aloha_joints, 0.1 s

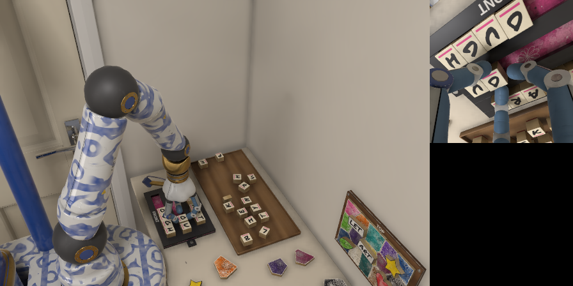R joints -14 17 26 136 -15 30 16, 304 189 36, 0 0 -100, 81 59 0, 24, tips 0 -22 146, 14 8 144, -19 11 146. Torso joints 498. Camera 203 -620 934, 19 76 -62, 97 -25 -1
[-0.240, 0.291, 0.457, 2.379, -0.263, 0.520, 0.284, 0.17, 0.000, -0.022, 0.146, 0.014, 0.008, 0.144, -0.019, 0.011, 0.146, 0.498]

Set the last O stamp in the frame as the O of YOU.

[-0.236, 0.295, 0.452, 2.384, -0.269, 0.510, 0.281, 0.15, 0.000, -0.021, 0.146, 0.014, 0.008, 0.144, -0.018, 0.010, 0.146, 0.498]
